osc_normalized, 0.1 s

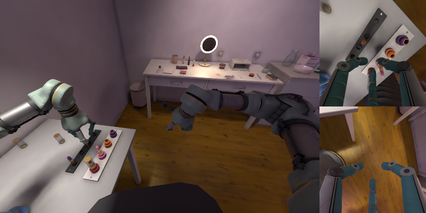R 490 -142 150, 39 7 -92, 43 -90 11, 49, tips 0 -33 146, 28 16 146, -28 17 146. L 495 284 124, 0 -1 -100, 78 -63 0, 29, tips 0 22 146, 19 -11 146, -19 -11 146. Base. Camera 111 -11 587, 77 -10 -64, -13 -99 0

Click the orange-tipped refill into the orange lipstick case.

[0.000, 0.000, 0.000, 0.000, 0.000, 0.000, 0.31, 0.000, 0.000, 0.000, 0.000, 0.000, 0.000, 0.000, 0.000, 0.000, 0.049, 0.066, -0.040, 0.000, 0.000, 0.000, 0.60, 0.000, 0.000, 0.000, 0.000, 0.000, 0.000, 0.000, 0.000, 0.000, 0.000, 0.000, 0.000]
